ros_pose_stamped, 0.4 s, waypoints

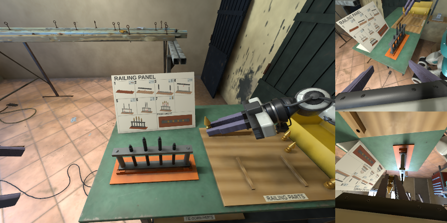R 471 -155 194, 19 81 -56, -97 23 0, 20. L 303 351 231, 42 -56 -71, -80 -61 0, 128. Base. Camera 156 -1 526, 78 -1 -63, -1 -100 0
right_pose: {position: {x: 0.4711, y: -0.1547, z: 0.1943}, orientation: {x: -0.548, y: 0.693, z: 0.292, w: 0.366}}
right_gripper: {position: 0.0199}
left_pose: {position: {x: 0.3028, y: 0.3511, z: 0.2310}, orientation: {x: 0.829, y: -0.411, z: 0.340, w: 0.169}}
left_gripper: {position: 0.1280}
base: {forward: 0.0000, left: 0.0000, turn_left: 0.000}

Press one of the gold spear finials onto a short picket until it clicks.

right_pose: {position: {x: 0.4412, y: -0.0615, z: 0.2083}, orientation: {x: -0.540, y: 0.591, z: 0.406, w: 0.442}}
right_gripper: {position: 0.0000}
left_pose: {position: {x: 0.3029, y: 0.3511, z: 0.2309}, orientation: {x: 0.829, y: -0.411, z: 0.340, w: 0.169}}
